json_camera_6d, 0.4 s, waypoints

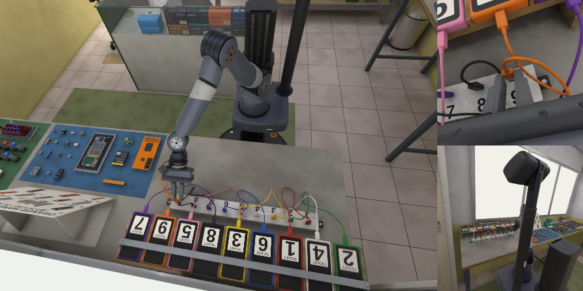R -156 199 888, -5 97 23, -98 -9 16, 15. Base. Camera 908, -8 -54 -84
{"arm": {"position": [-0.156, 0.199, 0.888], "rotation": [-0.174, 0.221, -0.960, -0.983, -0.091, 0.157], "gripper": 0.015}, "base": [0.000, 0.000, 0.000]}

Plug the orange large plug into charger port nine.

{"arm": {"position": [-0.154, 0.203, 0.891], "rotation": [-0.174, 0.221, -0.960, -0.983, -0.090, 0.157], "gripper": 0.000}, "base": [0.000, 0.000, 0.000]}
